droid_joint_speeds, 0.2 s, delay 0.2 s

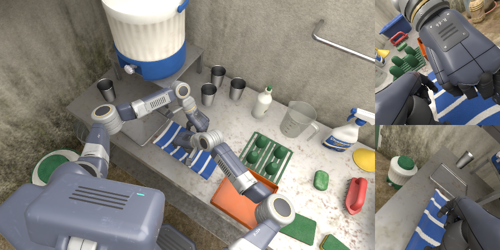R joints 8 73 -84 76 87 -57 -25, 449 131 50, 0 0 -100, 3 100 0, 41, tips 15 8 124, 15 85 125, 6 43 74, -10 40 66, -21 39 59. L joints 32 74 -79 57 107 -81 -69, 546 126 51, -9 0 -100, 3 100 0, 41, tips 15 -8 124, 15 -85 125, 6 -43 74, -10 -41 66, -22 -39 59. Torso joints 565. Base. Camera 81 -129 1009, 44 28 -85, 56 -83 1

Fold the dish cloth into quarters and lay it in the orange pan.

[0.00, -0.04, -0.01, -0.02, -0.02, 0.02, -0.02, 0.63, 0.000, 0.027, 0.001, 0.000, -0.028, 0.002, 0.000, 0.000, 0.000, 0.000, 0.000, 0.000, 0.000, 0.000, 0.000, 0.01, -0.04, -0.01, 0.01, -0.02, 0.02, -0.02, 0.62, 0.000, -0.024, 0.000, 0.000, 0.026, 0.001, 0.000, 0.000, 0.000, 0.000, 0.000, 0.000, 0.000, 0.000, 0.000, 0.000, 0.000, 0.000, 0.00]
